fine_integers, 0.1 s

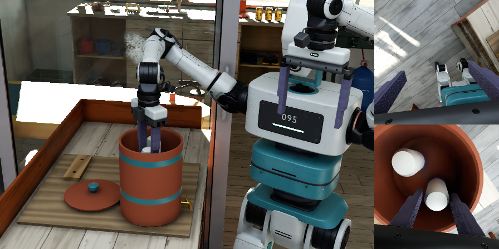R 402 -338 245, 0 0 -100, 34 94 0, 57. L 416 145 501, 0 0 -100, 0 -100 0, 128. Base. Camera 1486 490 945, -77 -49 -40, -55 84 3
40168,-33791,24463,5424,30912,-4,5656,41562,14549,50135,31401,22,15,12800,0,0,0

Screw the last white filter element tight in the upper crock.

40172,-33786,24473,-1679,31334,7,5656,41562,14553,50119,31405,23,8,12800,9,1,3
